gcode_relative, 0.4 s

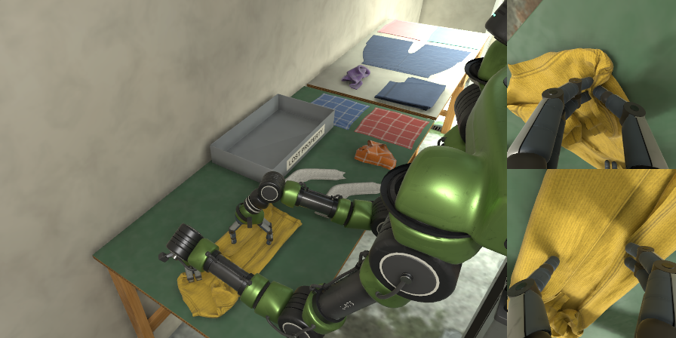R 591 -6 20, 0 0 -100, -80 -61 0, 97, tips 0 -57 146, 12 56 147, -12 57 147. L 646 208 28, 0 0 -100, 77 -64 0, 0, tips 0 9 146, 12 -5 147, -12 -5 147. Base. Camera 39 663 1004, 48 -61 -62, -80 -59 -4

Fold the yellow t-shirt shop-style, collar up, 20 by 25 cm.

T1 G91 G1 X0.0 Y0.0 Z0.0 A0.0 B0.0 C0.0 S82.1
T1 M100 (thumb) 0.0 1.0 -0.6
T1 M100 (index) 0.0 -1.6 0.0
T1 M100 (middle) 0.0 -1.1 -0.7
T2 G91 G1 X1.1 Y-0.6 Z-0.6 A0.0 B0.0 C0.0 S55.6
T2 M100 (thumb) 0.0 61.0 17.1
T2 M100 (index) 0.0 -53.3 12.2
T2 M100 (middle) 0.0 -57.7 11.5
